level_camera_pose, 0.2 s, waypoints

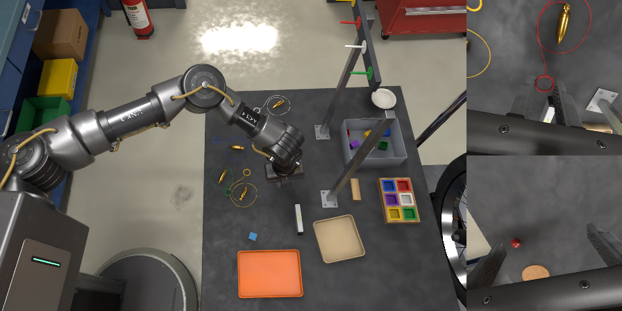R 56 938 -237, 0 100 0, 7 0 100, 110. L 124 1026 375, 9 100 0, 99 -9 11, 26. Base. Camera 1099, -3 91 42, 100 4 0
R514734191500600500507500600110 L531757344509600500599491511026 B500500500

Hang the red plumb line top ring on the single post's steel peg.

L531743347519598500596482520000
